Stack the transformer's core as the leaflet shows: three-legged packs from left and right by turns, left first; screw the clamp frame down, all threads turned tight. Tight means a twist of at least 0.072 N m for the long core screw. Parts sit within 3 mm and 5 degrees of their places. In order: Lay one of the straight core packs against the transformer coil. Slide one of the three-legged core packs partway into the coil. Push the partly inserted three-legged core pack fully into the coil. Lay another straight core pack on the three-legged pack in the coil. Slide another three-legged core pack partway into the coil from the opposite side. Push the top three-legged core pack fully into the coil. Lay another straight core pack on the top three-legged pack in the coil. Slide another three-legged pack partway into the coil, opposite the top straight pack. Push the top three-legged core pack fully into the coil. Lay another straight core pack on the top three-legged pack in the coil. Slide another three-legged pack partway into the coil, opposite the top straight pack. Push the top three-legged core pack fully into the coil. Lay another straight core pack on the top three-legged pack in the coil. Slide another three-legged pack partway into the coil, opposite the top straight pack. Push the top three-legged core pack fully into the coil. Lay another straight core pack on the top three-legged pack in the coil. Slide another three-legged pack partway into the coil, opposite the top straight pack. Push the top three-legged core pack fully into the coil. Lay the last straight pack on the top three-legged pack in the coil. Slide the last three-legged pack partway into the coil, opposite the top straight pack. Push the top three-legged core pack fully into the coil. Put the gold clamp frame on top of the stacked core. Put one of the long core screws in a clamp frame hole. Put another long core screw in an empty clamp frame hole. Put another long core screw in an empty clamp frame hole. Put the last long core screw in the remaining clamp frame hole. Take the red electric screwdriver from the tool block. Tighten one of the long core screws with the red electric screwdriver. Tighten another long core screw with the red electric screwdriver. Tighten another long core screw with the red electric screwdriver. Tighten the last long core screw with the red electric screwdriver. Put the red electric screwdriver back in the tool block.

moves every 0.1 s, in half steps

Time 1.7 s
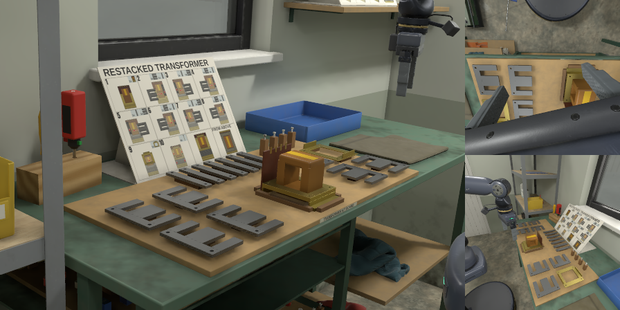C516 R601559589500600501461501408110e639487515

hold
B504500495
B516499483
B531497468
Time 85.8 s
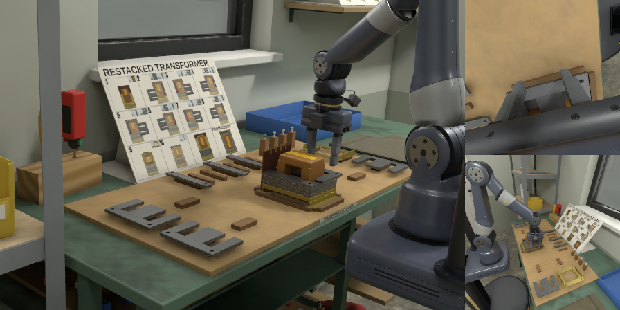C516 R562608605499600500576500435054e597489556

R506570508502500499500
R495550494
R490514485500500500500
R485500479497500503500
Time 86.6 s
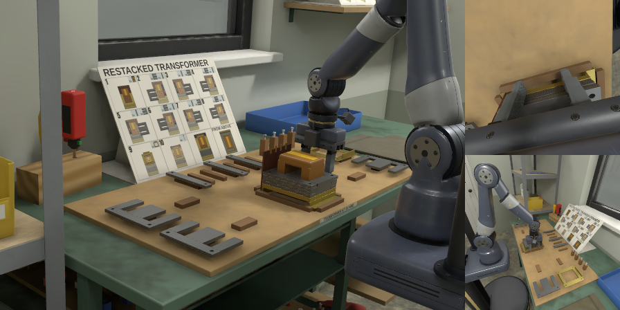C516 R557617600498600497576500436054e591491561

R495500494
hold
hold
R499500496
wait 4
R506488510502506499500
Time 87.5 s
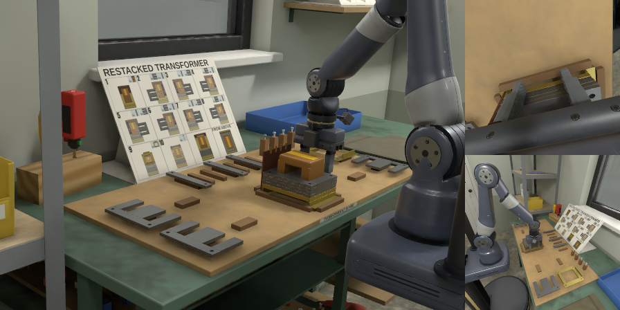C516 R557617599498600497576500435054e591491561

R515476524505512496500
R516472534505522496500
R507474536502532499500
R500482537500536500500
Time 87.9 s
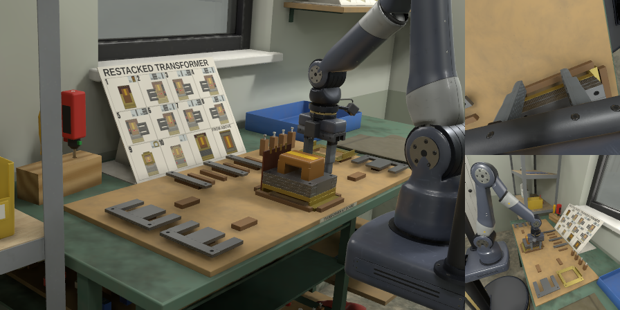C516 R559611606500600500565500424054e594491560

R495490538500538500484
R490494537500538500500
R486496536500536500500
R480500532500536500500
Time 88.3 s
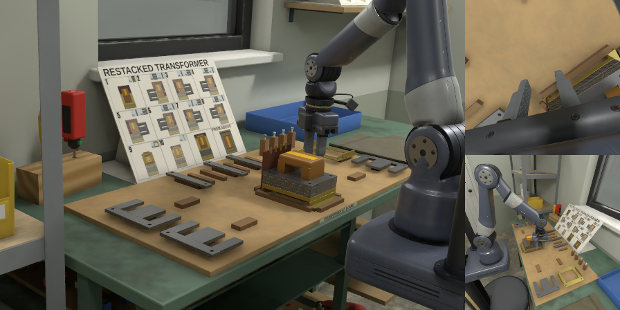C516 R557610614500600500541500409038e592492564

R476500531502538499500
R475500526502536499500
R474500525500536500500
R471502522500538500500
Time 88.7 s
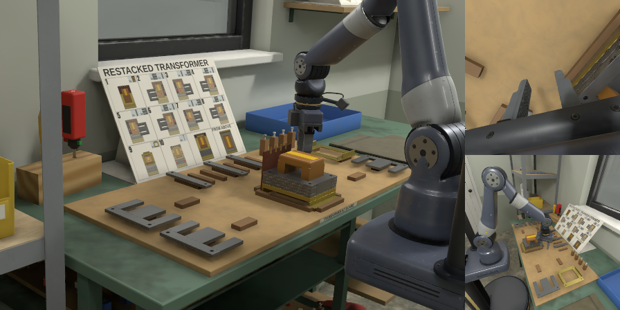C516 R551610620500600500513500401038e588495569

R469502519500538500500
R463500513500536500500
R461500507500536500500
R456502501500538500500
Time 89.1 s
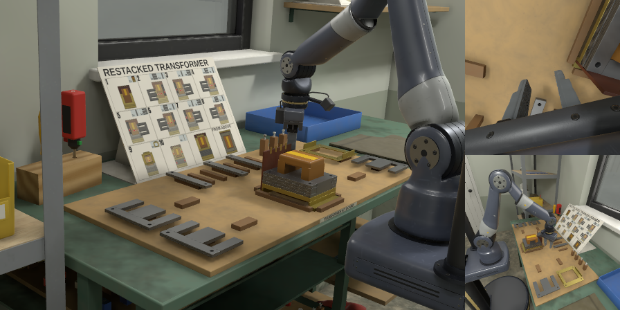C516 R543610623501600500484500401038e583497572

R448504494500536500500
R440506485501536502500
R434508477501538502500
R426510471500538500500
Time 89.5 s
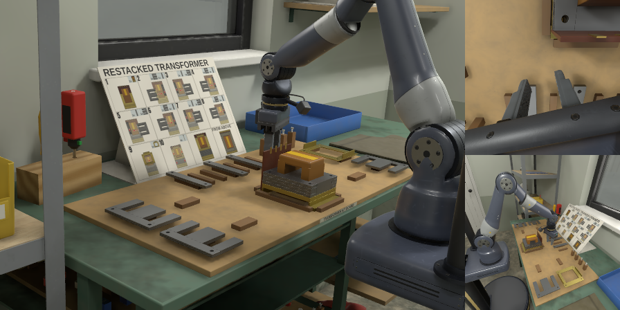C516 R530612621500600501457501410038e576500573

R423512468498536501500
R433510473498530501500
R449508480500522500500
R474506488500512500500
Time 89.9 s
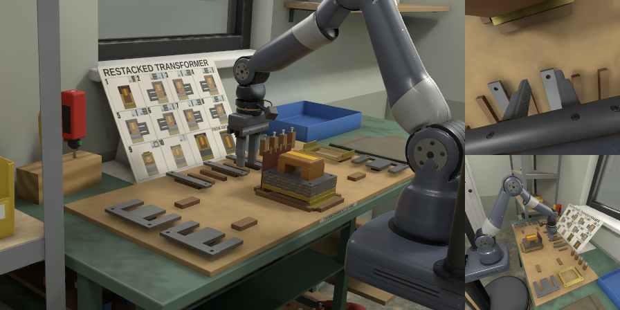C516 R515614615501600500437501422038e567504573

hold
hold
R503498500
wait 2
R503498500
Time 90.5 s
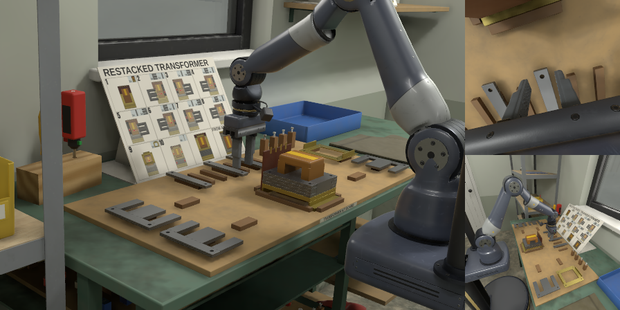C516 R514614614500600500436500423038e567504573

hold
hold
R503508500
R503518500501502502500
R503522500
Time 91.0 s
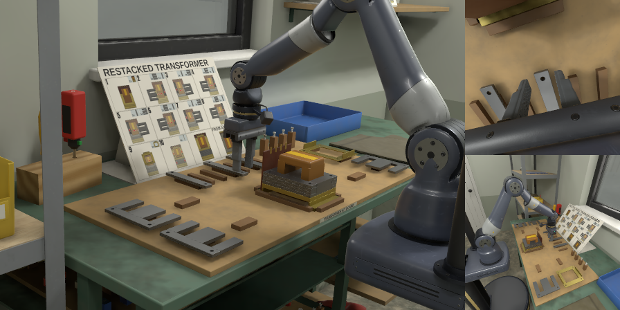C516 R514617614500600500435500424038e566505573

R503520500
R503514500
R502506499
R502502499
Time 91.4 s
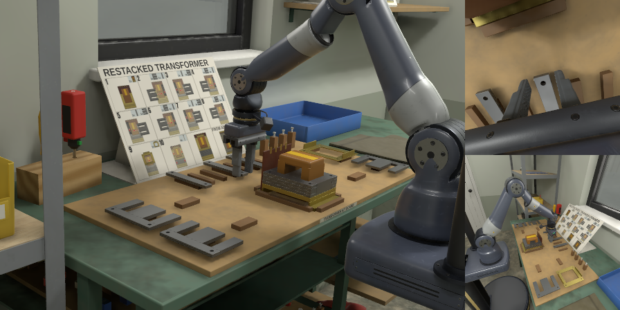C516 R514620614500600500435500424038e565506574

hold
R503500500500500500462
hold
hold
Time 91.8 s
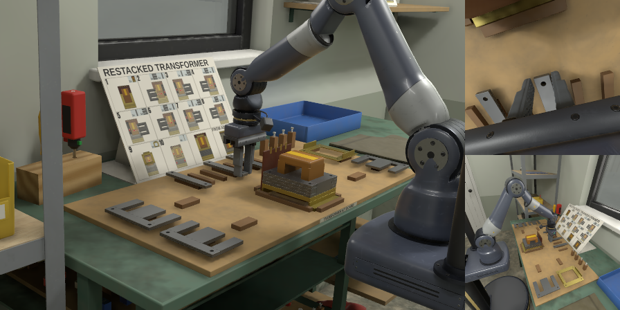C516 R514620614500600500435500424024e565506574

R500498500
hold
hold
R502496499
R502486499
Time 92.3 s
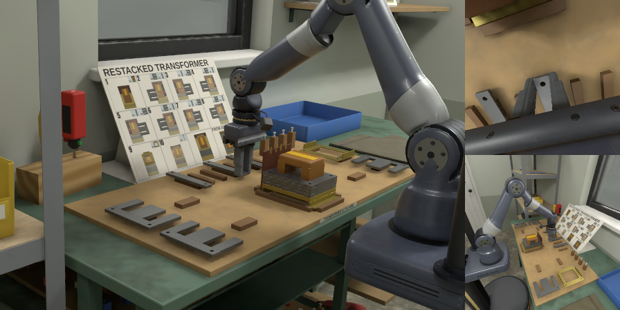C516 R514620614500600500435500424021e565506574

R503474500
R503472500
R503476500
R500486500
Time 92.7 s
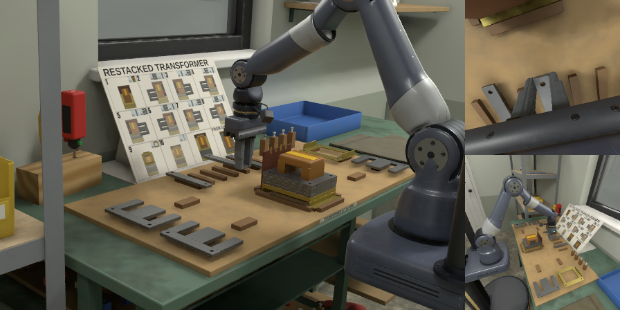C516 R514615614500600500435500424021e567504573

R500494500
hold
hold
R531492508
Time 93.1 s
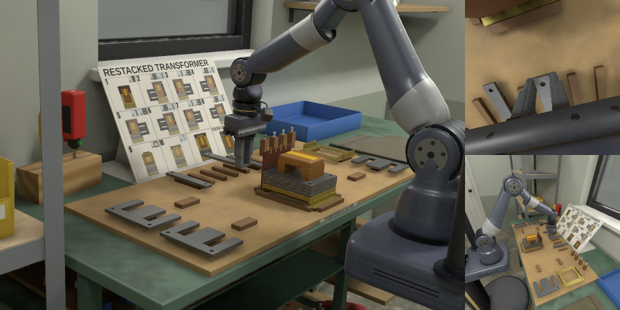C516 R515615615500600500436500424021e567504573

R561486516
R585480523
R597480525
R603480520
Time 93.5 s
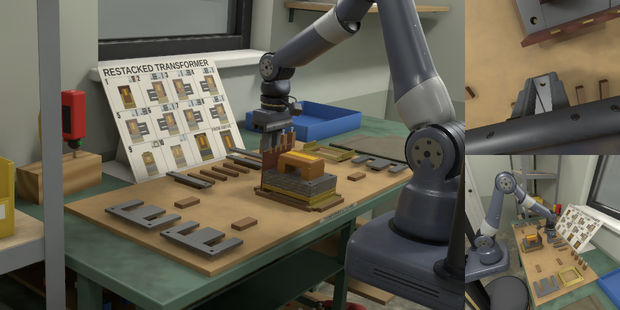C516 R534611620500600500435500424021e577499572

R604480509
R600482489
R595482467
R587482445
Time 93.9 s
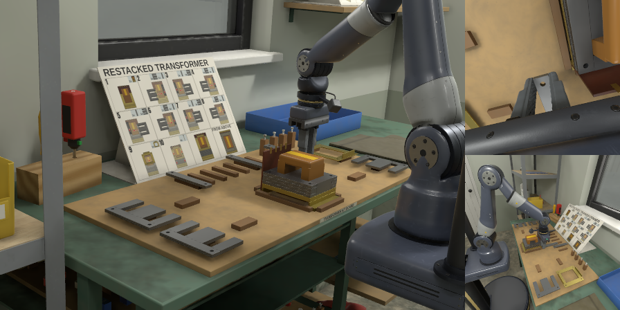C516 R555607615500600500435500424021e590493565

R577484430500500500500
R568486419
R560486416
R543488414
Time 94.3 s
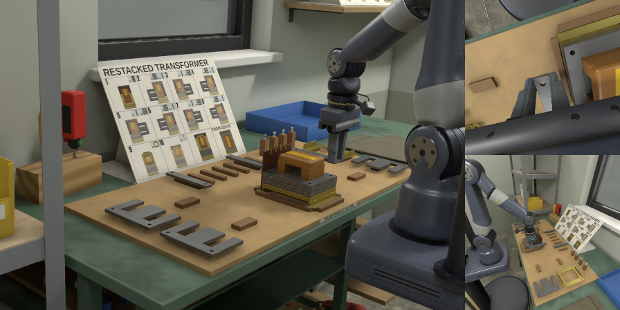C516 R570604597500600501435500424021e603488549

R521492417
R489504441
R469516469
R473514489
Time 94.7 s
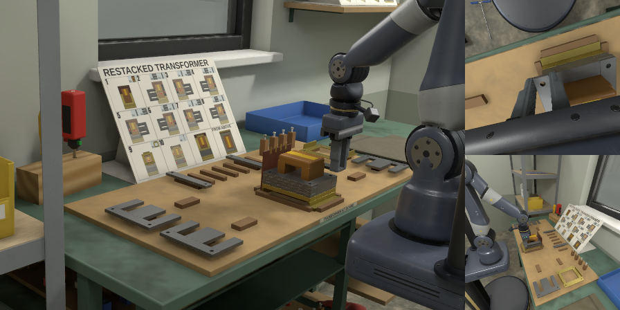C516 R567606586500600500436500424021e607487542

hold
hold
hold
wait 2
R498498501
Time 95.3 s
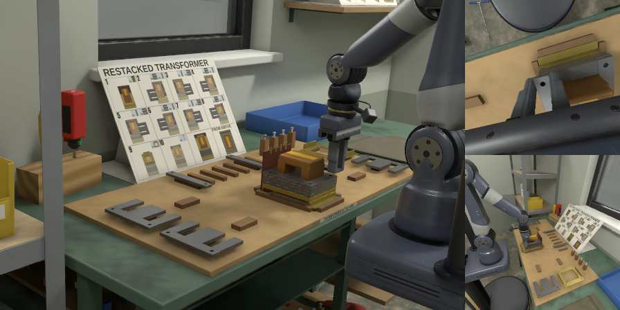C516 R566606586500600500435500424021e606487543

R497500503
R500500503
hold
hold
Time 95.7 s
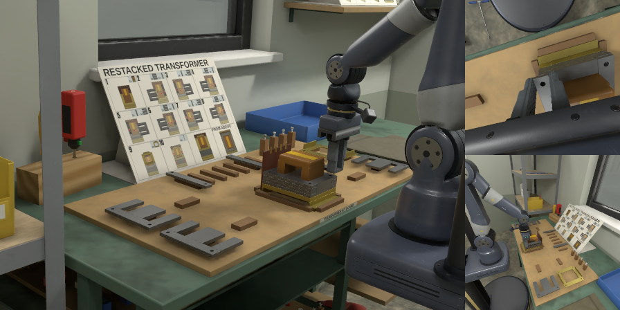C516 R566606587500600500435500424021e606487543

R494504500
R490510498
R492510499
R494506500
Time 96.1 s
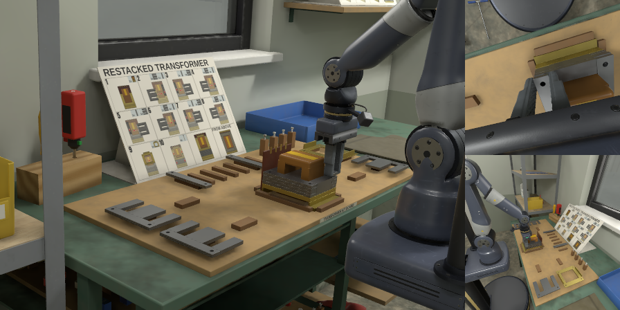C516 R564608586500600500436500424021e604487545

R497504500
R498502501
hold
R500500503500500500510
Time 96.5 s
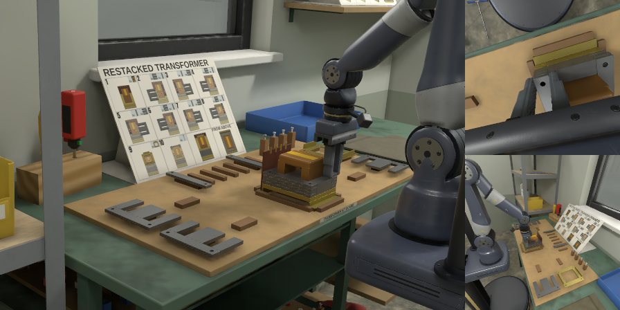C516 R564609586500600500435500424022e604488545

R500500503500500500509
hold
hold
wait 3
R504478489500506500500
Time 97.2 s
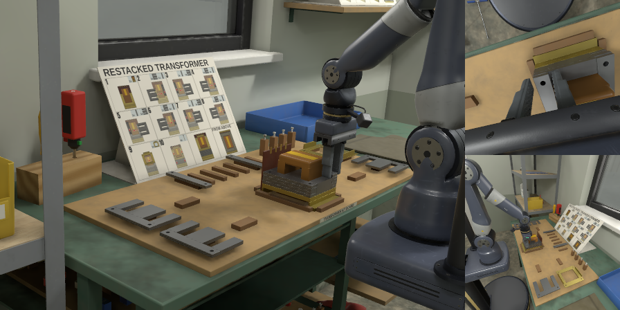C516 R564609587500600500435500424030e603488546

R506456476500512500500
R501454455500522500500
R490464438499532498500
R472480432499536498500
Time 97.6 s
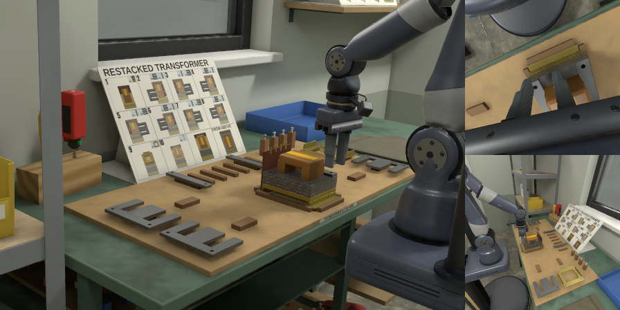C516 R563600577500600501424500435030e614487536

R459496433500538500525
R446508433498538501500
R440512435497538500500
R434514438497538500500
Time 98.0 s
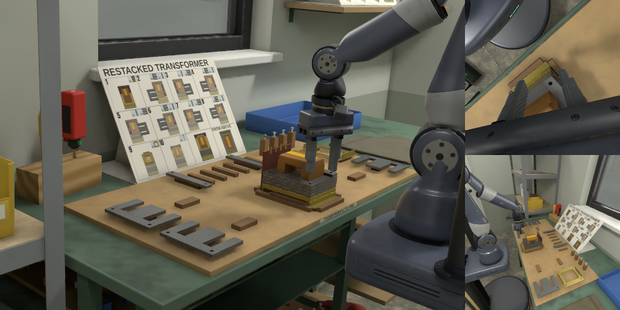C516 R552600562500600501408501460052e612487539

R431514440498538501500
R431514443498538501500
R431516443498536501500
R428518443500538500500
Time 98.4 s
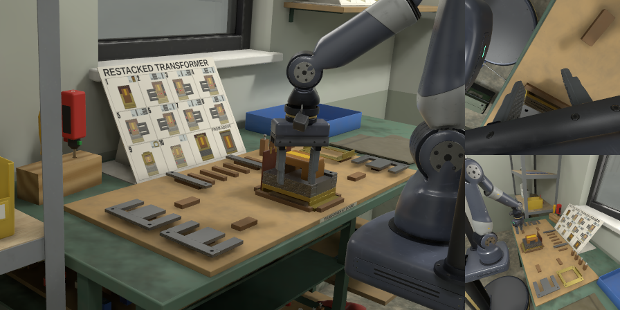C516 R537603550500600501401500487055e599488541

R428518443500538500500
R430518442498538501500
R430516442498538501500
R428518443498538501500
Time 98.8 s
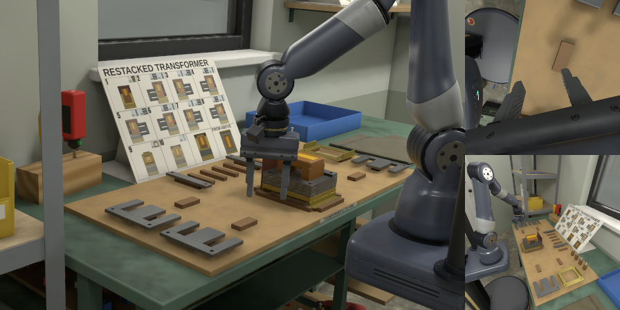C516 R521607537501600501401500516055e583491539

R428518443498536501500
R430518442498536501500
R431518443498538501500
R432516445500538500500
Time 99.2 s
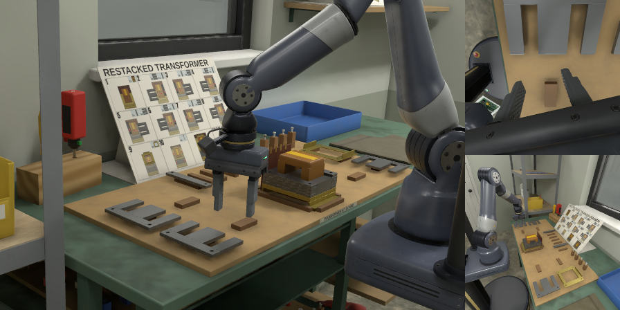C516 R505611524500600500410500544055e568497533

R432516445500536500500
R443514454500530503500
R458510465500522503500
R479504481498512501500
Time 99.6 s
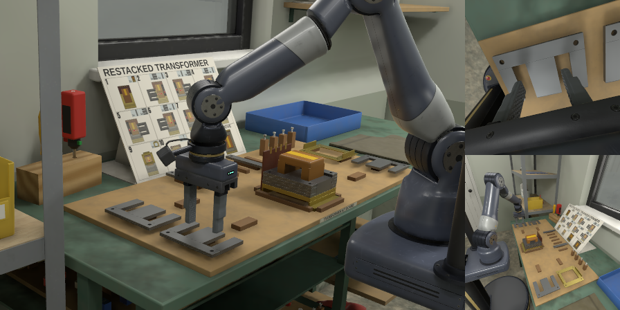C516 R492614513500600500422500563055e558504528

R495500494
hold
hold
R501500502
hold
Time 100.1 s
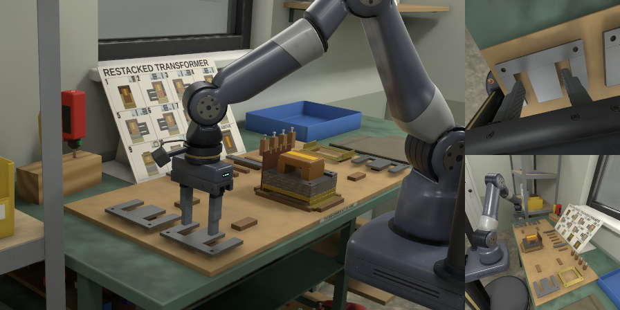C516 R491615512500600500424500564055e557504528

R500504500
R496514498
R496520498
R499520498
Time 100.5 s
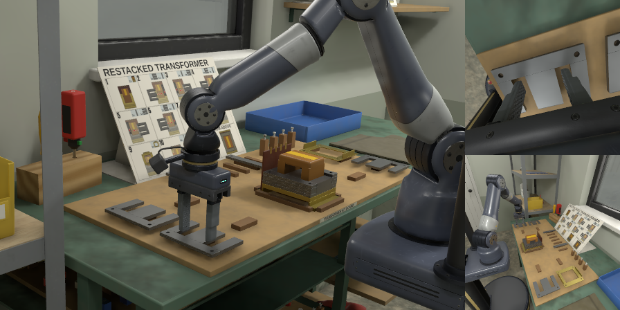C516 R490618512500600500423500564055e555506527

R503518500
R503512500
R501504502
hold
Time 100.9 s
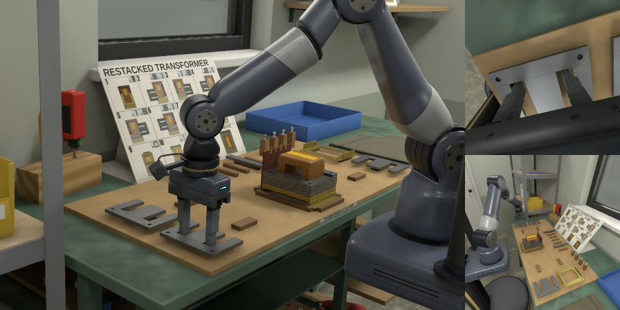C516 R490620512500600500423500564055e553507527

R501498502500500500460
R501498502500500500460
R501498502500500500460
R501498502500500500460
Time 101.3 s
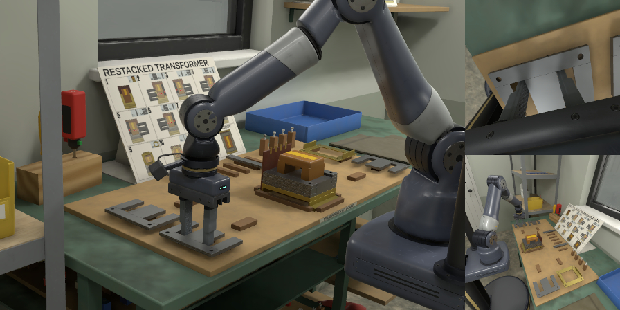C516 R490620512500600500423500564044e553507527

R501496502500500500490
R503486500500500500490
R503476500500500500490
R501472502
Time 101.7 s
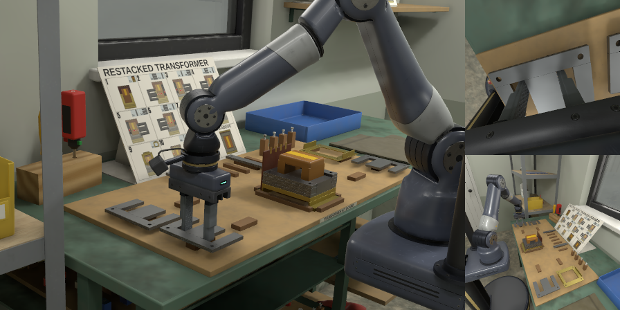C516 R490617512500600500423500564044e555506527

R501472502
hold
hold
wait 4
R503494500
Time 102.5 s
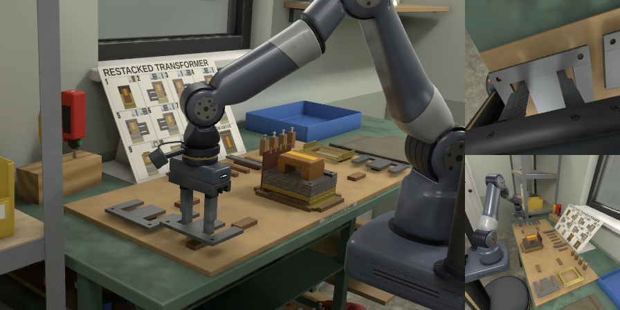C516 R490615512500600500423500564044e556505527

hold
R503496500
hold
hold
R519486523
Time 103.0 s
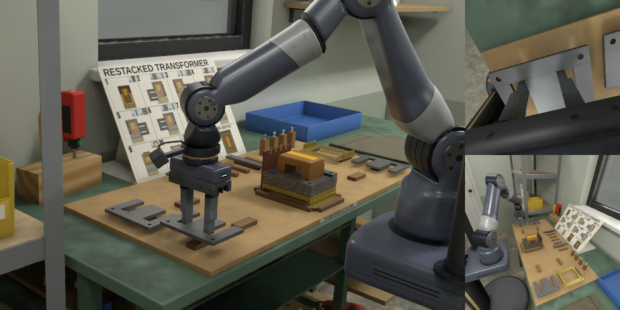C516 R490615512500600500423500564044e556505527

R539474549
R551466570
R559468579500502500500
R563472583
